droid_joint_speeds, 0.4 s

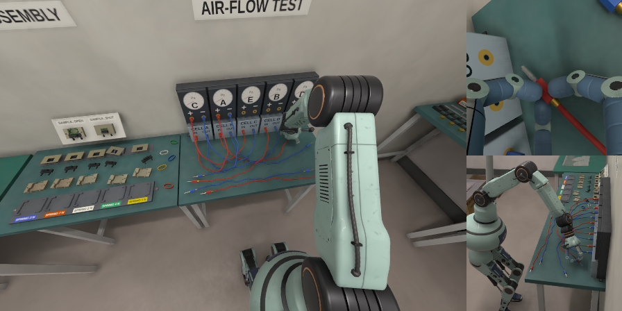R joints 14 44 93 -82 20 -67, 601 -249 36, 40 -47 -79, -50 61 -62, 10, tips 0 -11 131, 13 5 133, -13 5 133. Torso joints 254. Base. Head -10 54. Camera 46 197 693, 58 -10 -81, -17 -98 0

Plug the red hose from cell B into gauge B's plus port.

[0.15, -0.43, 0.63, 0.08, -0.36, -0.30, 1.00, 0.000, 0.000, 0.000, -0.005, 0.000, -0.002, 0.003, -0.002, -0.002, 0.000, 0.000, 0.000, 0.000, 0.00, 0.00]
